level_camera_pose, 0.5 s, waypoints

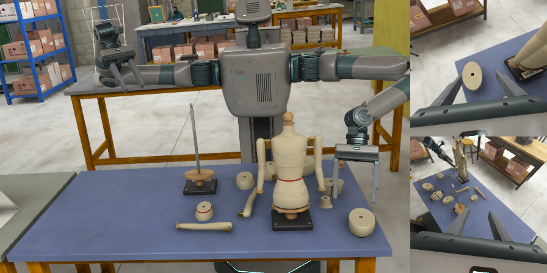R -303 327 1450, 40 74 -54, -80 0 -59, 59. L 400 669 1092, -22 81 -54, -93 0 37, 100. Base. Camera 759, -4 36 93, 99 10 0
R424582612540574446420500441059 L600667523478581446407500537100 B500500500

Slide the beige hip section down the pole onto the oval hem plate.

R424582612540574446420500440059 L605668518479581445407500537100
